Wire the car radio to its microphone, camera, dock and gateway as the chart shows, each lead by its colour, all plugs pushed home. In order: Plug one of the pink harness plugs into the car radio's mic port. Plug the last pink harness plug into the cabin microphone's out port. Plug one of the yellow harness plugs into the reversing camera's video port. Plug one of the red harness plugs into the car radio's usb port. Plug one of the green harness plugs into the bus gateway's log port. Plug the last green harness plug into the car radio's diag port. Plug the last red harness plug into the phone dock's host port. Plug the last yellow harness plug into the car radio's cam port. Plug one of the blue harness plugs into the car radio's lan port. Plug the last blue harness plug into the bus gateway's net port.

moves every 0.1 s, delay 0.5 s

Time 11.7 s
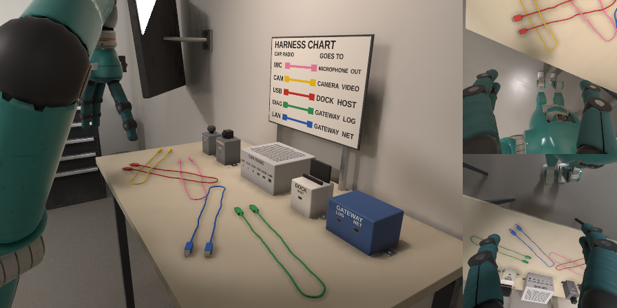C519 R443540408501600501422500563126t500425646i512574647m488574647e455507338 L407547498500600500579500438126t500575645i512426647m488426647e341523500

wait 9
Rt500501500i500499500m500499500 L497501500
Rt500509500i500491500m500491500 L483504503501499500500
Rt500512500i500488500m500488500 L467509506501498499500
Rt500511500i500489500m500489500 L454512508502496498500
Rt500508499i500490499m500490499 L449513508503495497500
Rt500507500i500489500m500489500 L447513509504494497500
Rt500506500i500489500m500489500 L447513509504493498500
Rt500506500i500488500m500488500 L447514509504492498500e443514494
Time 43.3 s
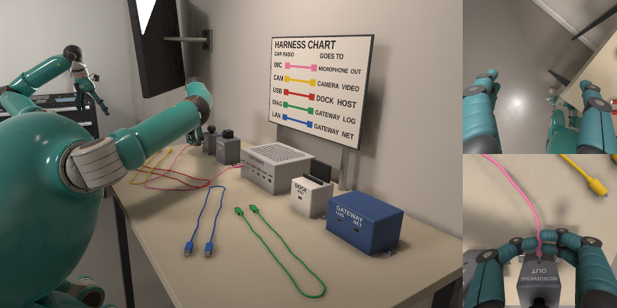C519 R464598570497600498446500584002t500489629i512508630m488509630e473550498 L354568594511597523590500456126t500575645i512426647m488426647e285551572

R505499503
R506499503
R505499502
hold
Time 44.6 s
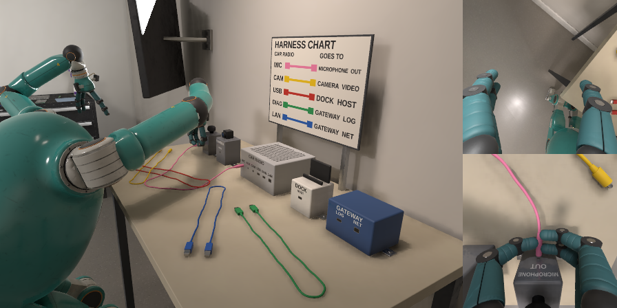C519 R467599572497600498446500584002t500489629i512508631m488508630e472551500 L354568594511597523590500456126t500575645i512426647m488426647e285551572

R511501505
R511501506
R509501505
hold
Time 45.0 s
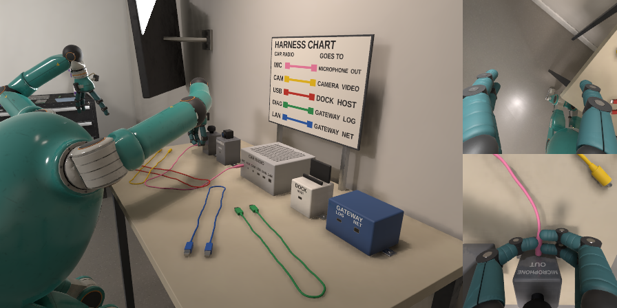C519 R467599573496600498446500584002t500489630i512508631m488508630e470551501 L353568594511597523590500456126t500575645i512426647m488426647e285551572

hold
hold
R505502502
R502502500
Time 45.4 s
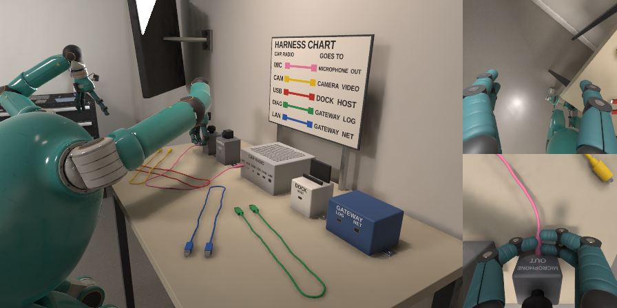C519 R468599573496600498446500584002t500489630i512507631m488508630e469551501 L353568594511597523590500456126t500575645i512426647m488426647e285551572

Rt500509493i500493495m500494496
Rt500501497i500501498m500501498
R502501501t500496500i500507500m500507500
R502501501t500495500i500508500m500507500
Rt500495501i500507501m500507501
Rm500503501
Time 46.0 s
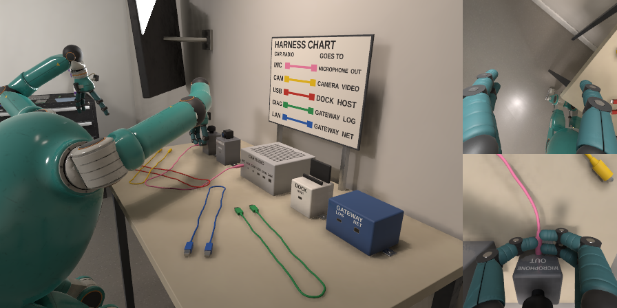C519 R468599573497600498446500584002t500489630i512507631m488508630e470551501 L354568594511597523590500456126t500575645i512426647m488426647e285551572

Rt500499500i500501500
hold
Rt500501500
hold
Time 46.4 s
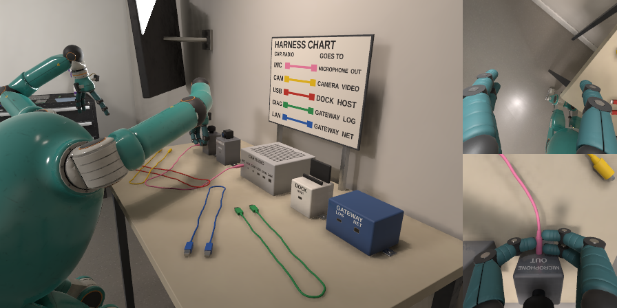C519 R469599573497600498446500584009t500486629i512512630m488512630e470551501 L354568594511597523590500456126t500575645i512426647m488426647e285551572

hold
R500496500
R499491500t500495500i500504500m500504500
R494486499t500487500i500513500m500512500
R488483498t500484500i500516500m500516500
R477483502
R466488508500498500500
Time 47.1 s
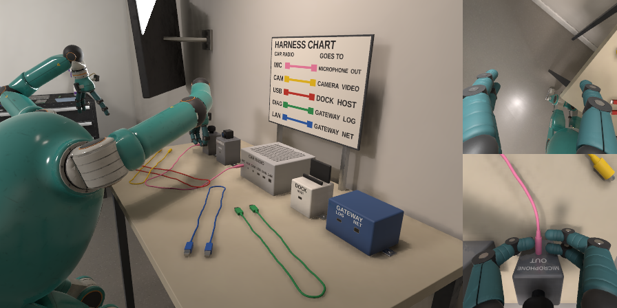C519 R469599573497600498446500584015t500484629i512515631m488516631e470551501 L354568594511597523590500456126t500575645i512426647m488426647e285551572

R459495514501490500500
R459502516502481501500
R463508514503471502500
R468511511504464503500
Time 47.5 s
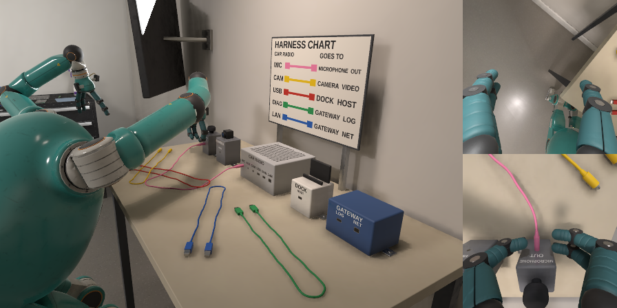C519 R463592573497600498446500584043t500470629i512529631m488529631e468547501 L354568594511597523590500456126t500575645i512426647m488426647e285551572

R475512508504461504500
R481511506504462505500
R486510505503468504500
R491507503502475503500
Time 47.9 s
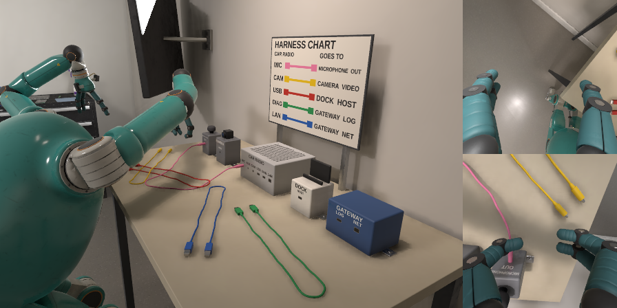C519 R448592578496600499430498571048t500467629i512532631m488532631e460547505 L354568594511597523590500456126t500575645i512426647m488426647e285551572

R495503501501485502500
R499501500
hold
hold
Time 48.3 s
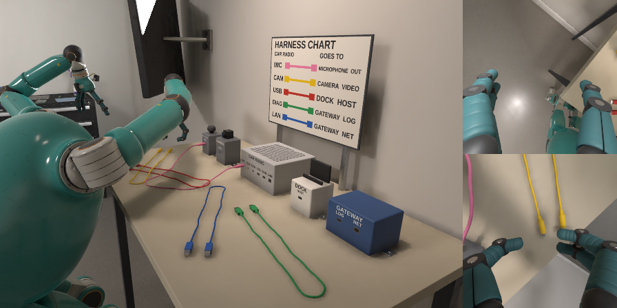C519 R438596581490600501403490523048t500467629i512532631m488532631e456551508 L354568594511597523590500456126t500575645i512426647m488426647e285551572

hold
R500509496500501500500t500508500i500492500m500492500
R499518491500502500500t500511500i500488500m500488500
R500522491500503500500t500512500i500488500m500488500
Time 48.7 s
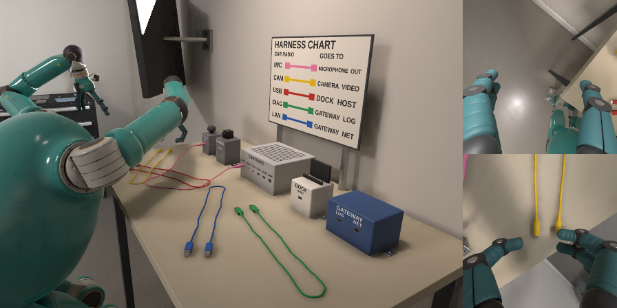C519 R436598582488599501401488505048t500467629i512532631m488532631e455552509 L354568594511597523590500456126t500575645i512426647m488426647e285551572

R500520494500503500500t500502499i500499499m500499499
R499516497t500506497i500497498m500496498
R499510499t500499500i500497500m500497500
R500505500t500501501
R500502500t500499501i500500501m500499501
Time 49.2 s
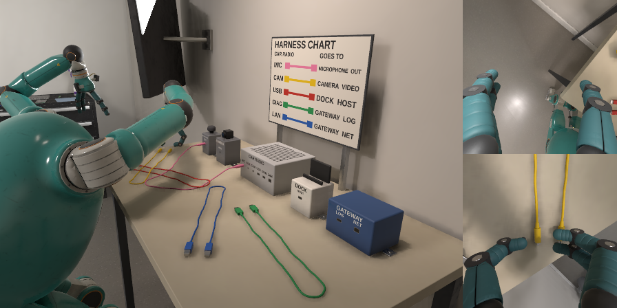C519 R436603580488599501401488507032t500475630i512524631m488524631e459554508 L354568594511597523590500456126t500575645i512426647m488426647e285551572

Rt500506498i500495498m500495498
Rt500511495i500491496m500491495
Rt500508497i500493497m500493497
Rt500502500i500498500m500498500
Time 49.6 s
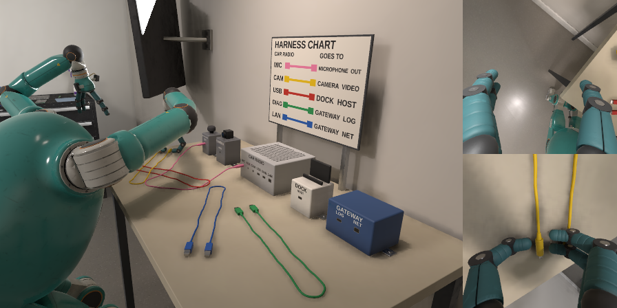C519 R435609579488599501401488509023t500479628i512519630m488519630e462558507 L354568594511597523590500456126t500575645i512426647m488426647e285551572

Rt500499502i500500501m500500501
Rm500500501
Rt500501501i500498501m500498501
Rt500502500m500497500
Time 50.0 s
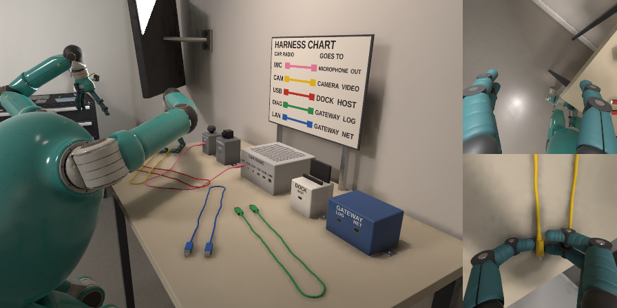C519 R436609579488599501401488509010t500486626i512514628m488514628e462558507 L354568594511597523590500456126t500575645i512426647m488426647e285551572

Rt500503500i500497500m500497500
Rm500497500
Rt500503500i500498500m500497500
Rt500503499
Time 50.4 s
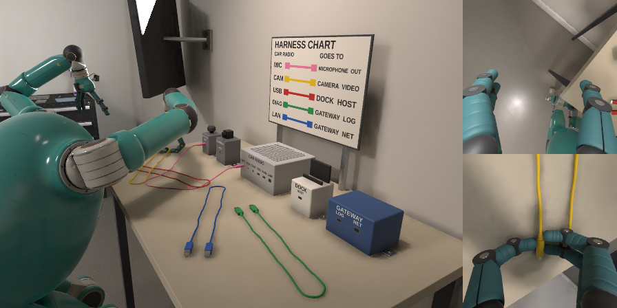C519 R435609579488599501401488509009t500486627i512513628m488513628e462558507 L354568594511597523590500456126t500575645i512426647m488426647e285551572

Ri500497499m500496499
Rt500503499
R500499500
R500496500i500497499
R500493500t500504498m500496499
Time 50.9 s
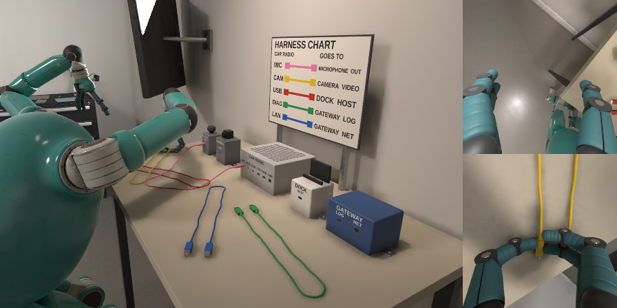C519 R435609579488599501401488509006t500488628i512511629m488511629e462558507 L354568594511597523590500456126t500575645i512426647m488426647e285551572

R500490500
R500487500
R500484500
R500483500
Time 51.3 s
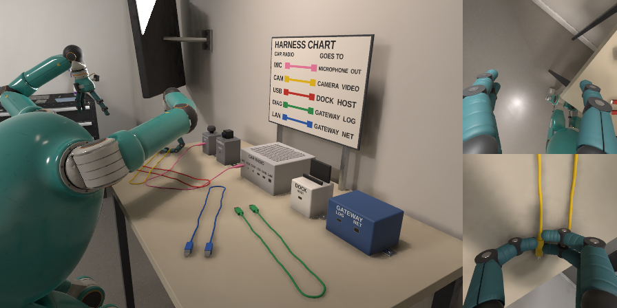C519 R435608579488599501401488509005t500488629i512510629m488510630e462558507 L354568594511597523590500456126t500575645i512426647m488426647e285551572

R500484500
R500489500
R500493500
hold
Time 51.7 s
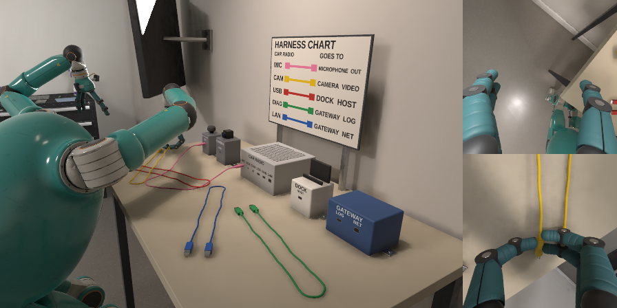C519 R436603579488599501401488509005t500488629i512510629m488510630e462555507 L354568594511597523590500456126t500575645i512426647m488426647e285551572

hold
R500500500
hold
R501499499t500506498i500496499m500495498
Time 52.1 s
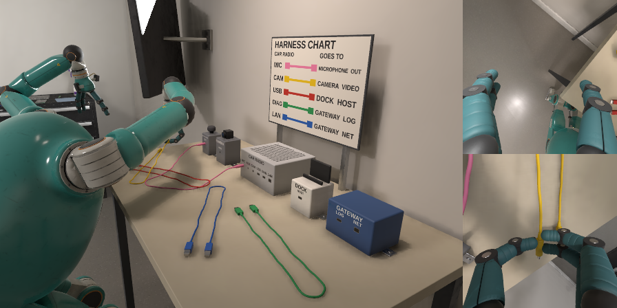C519 R436598578488599501401488509005t500488629i512510629m488510630e460552507 L354568594511597523590500456126t500575645i512426647m488426647e285551572

R508493492500502500500t500508496i500494498m500493497
R516488482500505500500t500508495i500494497m500493496
R525487471499512498500t500509495i500493497m500492496
R532489462498520497500
R535493459498526497500
R536497458497528497500i500493496m500491496e535490461
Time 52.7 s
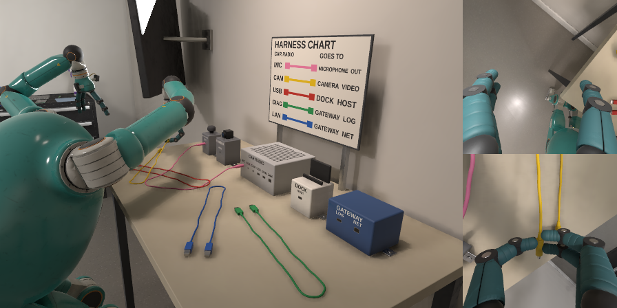C519 R436597578488599501401488509005t500488629i512510630m488510630e460552507 L354568594511597523590500456126t500575645i512426647m488426647e285551572

R537500458496529497500
R536500459496528498500
R536503462496527498500
R536506468496524498500
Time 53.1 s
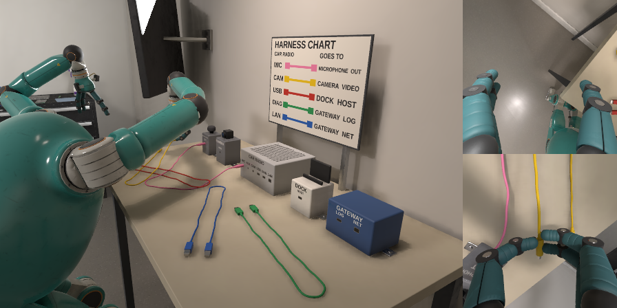C519 R446592567491600502404491527004t500489629i512509630m488510631e474548497 L354568594511597523590500456126t500575645i512426647m488426647e285551572

R531511481497516499500
R526514493499508500500
R518513501
R511511503
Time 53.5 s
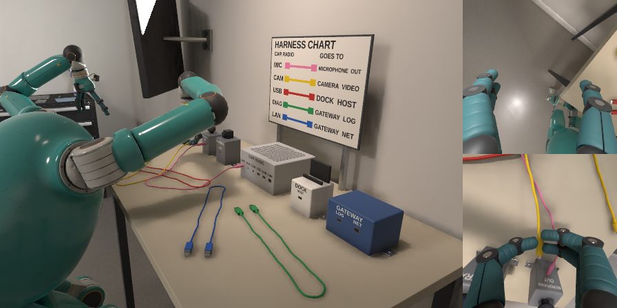C519 R464592547496600501427497568004t500489630i512509631m488510631e491545475 L354568594511597523590500456126t500575645i512426647m488426647e285551572

R505506503499500499500
hold
hold
hold
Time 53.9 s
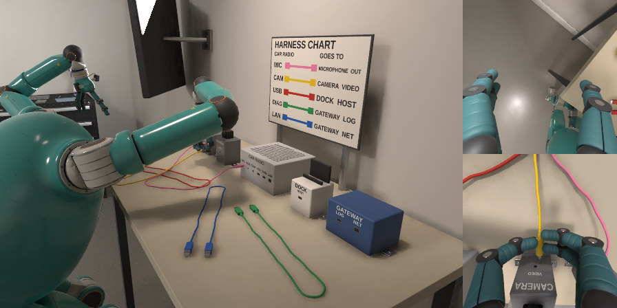C519 R476596540497600499442499582004t500489630i512509631m488510631e495547470 L354568594511597523590500456126t500575645i512426647m488426647e285551572

hold
R505497503501500501500
R510495506
R510498505
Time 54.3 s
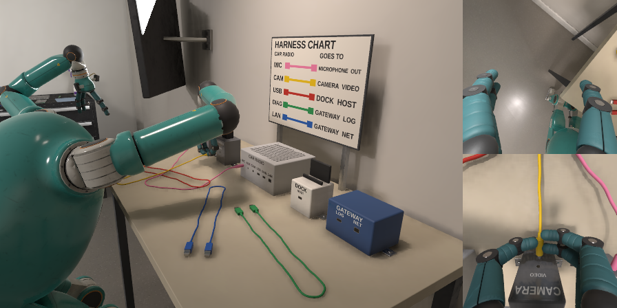C519 R479599541497600498442500582004t500489630i512509631m488510631e495548470 L354568594511597523590500456126t500575645i512426647m488426647e285551572

R506503504
R504505502
R504505502
R504503502
R503501502
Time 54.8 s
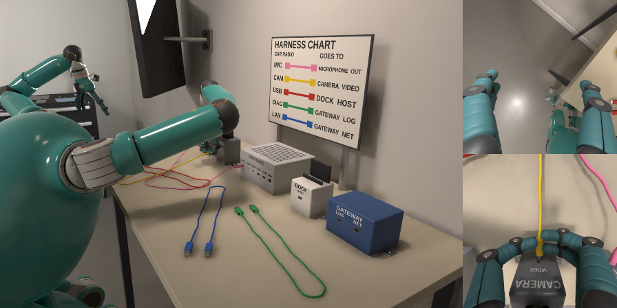C519 R481598543497600499442499582004t500489630i512509631m488510631e495548471 L354568594511597523590500456126t500575645i512426647m488426647e285551572

R504499503
R505499503
R505499503
hold
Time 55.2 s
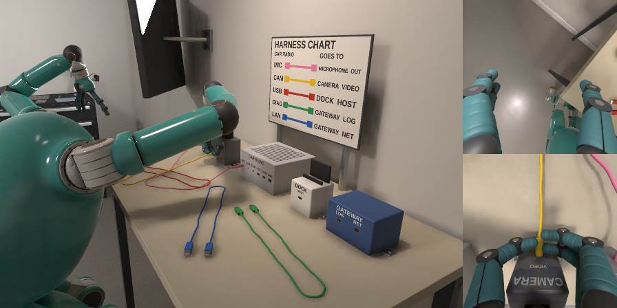C519 R483599544497600498442499582004t500488630i512509631m488510631e495549471 L354568594511597523590500456126t500575645i512426647m488426647e285551572

hold
hold
R505499503t500512491i500491494m500491494
R506499504t500513491i500490494m500490494
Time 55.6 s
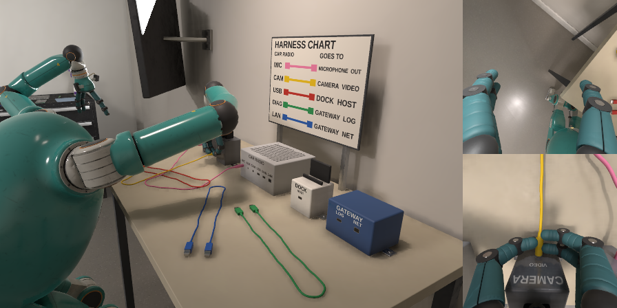C519 R484599544497600498442499582004t500488630i512509631m488510631e495549472 L354568594511597523590500456126t500575645i512426647m488426647e285551572

R507499504
R507499504
R507499504
R507500505
hold
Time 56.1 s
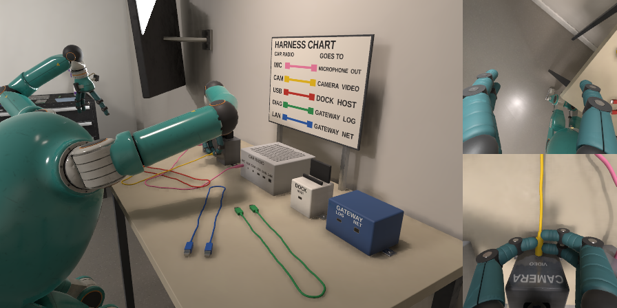C519 R484599544496600498442499582004t500488630i512509630m488510631e494549472 L354568594511597523590500456126t500575645i512426647m488426647e285551572

hold
hold
R504500503
R501500501t500510493i500493496m500492495
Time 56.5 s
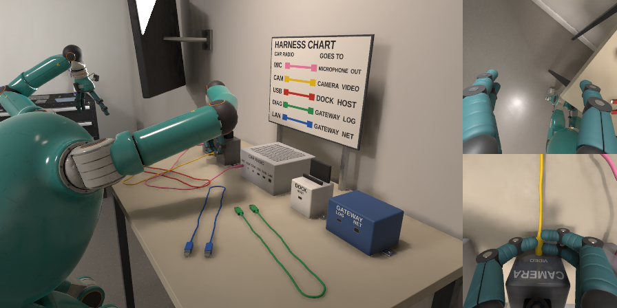C519 R485599545496600498442499582004t500488630i512509630m488510631e494549473 L353568594511597523590500456126t500575645i512426647m488426647e285551572

Rt500503498i500497499m500497499
Rt500499500i500501500m500501500
Rt500498500i500502500m500502500
R501501501t500497500i500504500m500504500
Rt500495500i500505500m500505500
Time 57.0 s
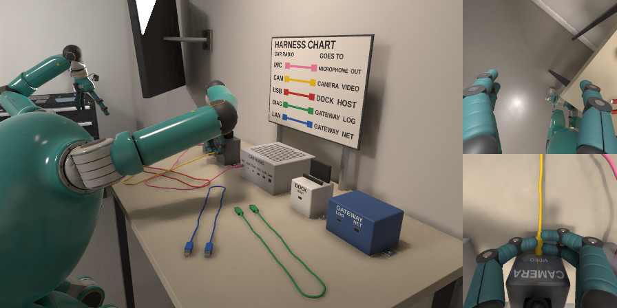C519 R485599545497600498442499582004t500488630i512509630m488510631e494549472 L354568594511597523590500456126t500575645i512426647m488426647e285551572

Rt500495500i500505500m500505500
Rt500497499
Rt500500499
hold
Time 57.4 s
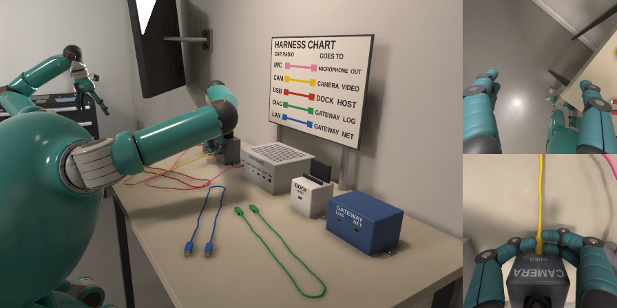C519 R485598545497600499443499582007t500487630i512510630m488511631e494549472 L354568594511597523590500456126t500575645i512426647m488426647e285551572

Rt500501500
hold
hold
R500496500
R499492500t500496500i500505500m500504499
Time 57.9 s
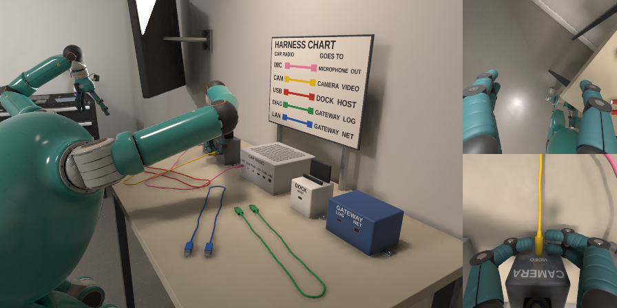C519 R485599545497600499442499582016t500483629i512515630m488516631e494549472 L354568594511597523590500456126t500575645i512426647m488426647e285551572

R494487498t500488500i500513500m500512499
R487484496t500484501i500516500m500515499
R475484495i500512500m500512500
R464488495t500493501
R457493496500495500500
R455497498500487500500
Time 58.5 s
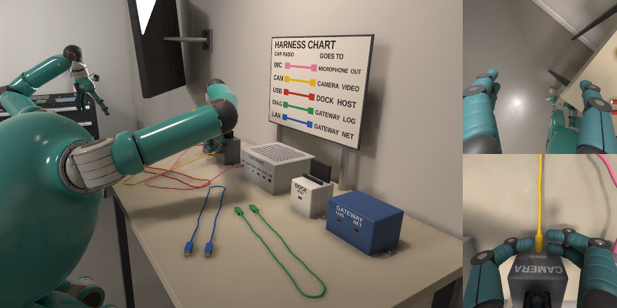C519 R484596545497600499443499582024t500479629i512520630m488520631e494548472 L354568594511597523590500456126t500575645i512426647m488426647e285551572

R454500498500475501500t500501499
R454500498501465501500t500501499
R453500498501459502500e490498515
R454500498501456502500
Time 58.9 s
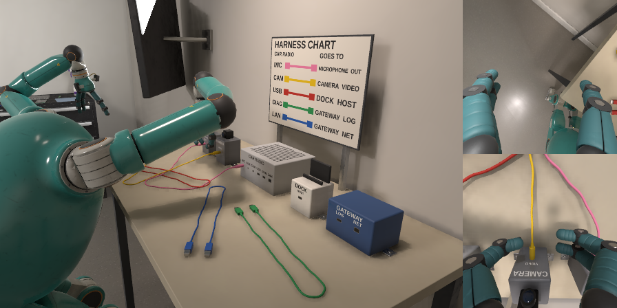C519 R473591543497600499442499581047t500467630i512531630m488531630e493545472 L354568594511597523590500456126t500575645i512426647m488426647e285551572

R455500498501455501500
R455501498501455502500
R455503498500455502500
R457506498500456502500
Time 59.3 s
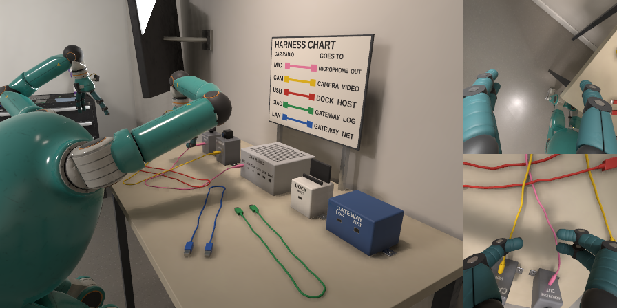C519 R453590542497600499414498551047t500467630i512532630m488532630e490544477 L354568594511597523590500456126t500575645i512426647m488426647e285551572

R460509498500455502500
R466511498500455502500
R473511498499457502500
R479510499499462502500
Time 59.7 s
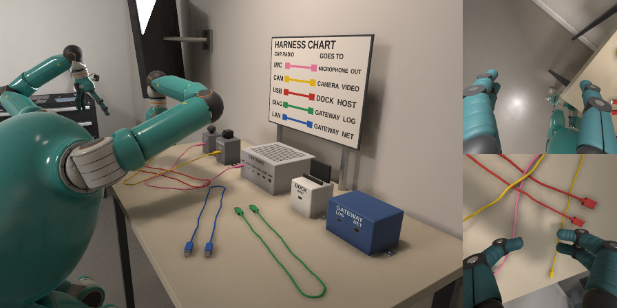C519 R433591540496600498401496486047t500467630i512532630m488532630e484544485 L354568594511597523590500456126t500575645i512426647m488426647e285551572

R485508500500471502500
R490506499500481501500
R495503499500491500500
hold
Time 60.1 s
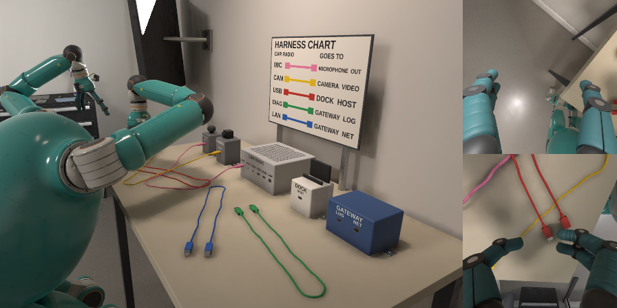C519 R416595539497600495432494427047t500467630i512532630m488532630e476548495 L354568594511597523590500456126t500575645i512426647m488426647e285551572

hold
hold
hold
R505509499500502500500t500507500i500492500m500492500
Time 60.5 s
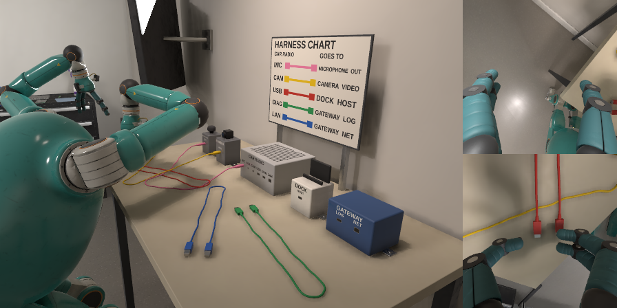C519 R411598538498600493464493407047t500467630i512532630m488532630e472552500 L354568594511597523590500456126t500575645i512426647m488426647e285551572

R509518498500504500500t500511500i500489500m500489500
R509522498500505500500t500508500i500493500m500493500
R506521499500504500500t500503498i500496499m500496499
R503517500t500499500i500497500m500497500
R501511499t500501500
R501506500t500502501
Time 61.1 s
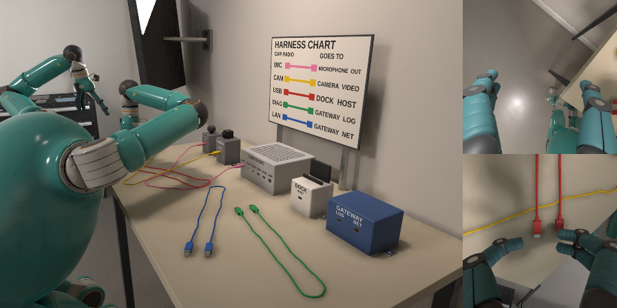C519 R411599538498600494463493407045t500468630i512530631m488530630e472553500 L354568594511597523590500456126t500575645i512426647m488426647e285551572

R500502500t500503499i500497499m500497499
Rt500508496i500493497m500493497
Rt500510495i500491496m500491496
Rt500499501i500502501m500502501
